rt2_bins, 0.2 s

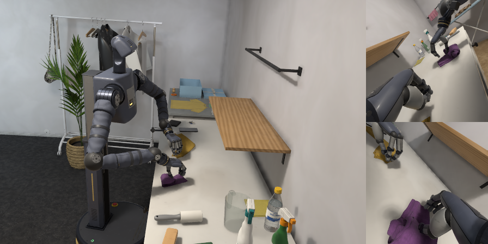R 439 -183 150, 18 16 -97, 73 64 24, 37, tips 15 20 124, 21 72 125, 4 72 125, -12 73 121, -28 75 109. L 382 57 158, 27 -29 -92, -62 68 -39, 0, tips 11 -42 122, 21 -48 125, 3 -51 126, -13 -51 122, -27 -53 109. Base. Camera 683 -1699 1042, -14 93 -35, 98 17 6

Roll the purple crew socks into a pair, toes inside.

0 128 128 139 137 117 128 149 128 128 128 128 129 128 128 129 128 128 129 128 128 129 128 128 128 128 128 128 128 255 128 128 128 128 128 128 128 128 128 128 128 128 128 128 128 128 128 128
